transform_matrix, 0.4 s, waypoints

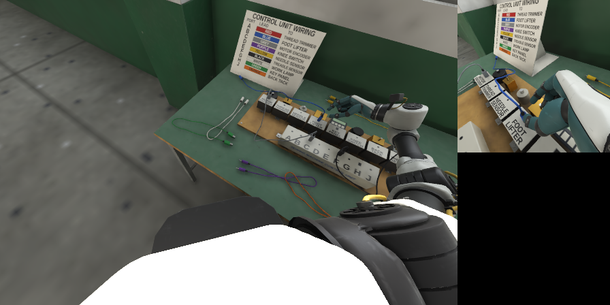R 456 -564 120, 24 71 -66, 96 -27 6, 11, tips 15 28 124, 15 65 125, 6 44 74, -10 40 66, -21 39 59. Base. Head -12 57. Camera 94 -21 614, 46 -11 -88, -21 -98 1
matrix: 0.134 0.961 0.244 0.456 0.654 -0.270 0.706 -0.564 0.744 0.065 -0.665 0.120; gripper: 0.011; thumb: 0.015 0.028 0.124; index: 0.015 0.065 0.125; middle: 0.006 0.044 0.074; ring: -0.010 0.040 0.066; little: -0.021 0.039 0.059
base: 0.000 0.000 0.000
head: -0.215 1.002

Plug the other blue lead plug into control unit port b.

matrix: 0.046 0.916 0.399 0.472 0.774 -0.285 0.566 -0.618 0.632 0.283 -0.722 0.174; gripper: 0.003; thumb: 0.015 0.034 0.124; index: 0.015 0.057 0.125; ring: -0.010 0.040 0.065; little: -0.021 0.040 0.059
